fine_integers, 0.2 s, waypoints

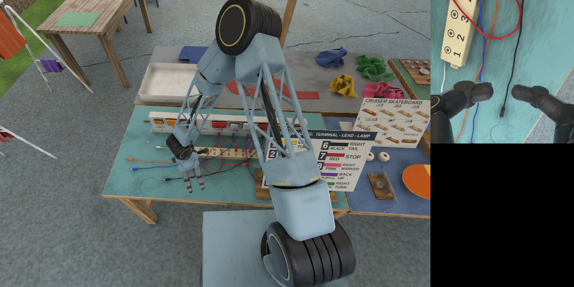R 493 309 981, 19 -6 -98, -96 -23 -18, 23, tips 0 -24 158, 30 124 157, 0 23 160, -30 125 157. Base. Head -2 57. Camera 10 201 1909, 55 -2 -83, -3 -100 0
49250,30907,98123,-23831,19049,-2889,2344,0,-2420,15794,3034,12445,15717,0,2254,15995,-3034,12457,15706,0,0,0,-274,9880

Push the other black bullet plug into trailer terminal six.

48054,37030,96192,-21892,19964,2244,2362,0,-2457,15749,3034,12498,15724,0,2253,15986,-3034,12416,15794,2,1,-1,-289,9874
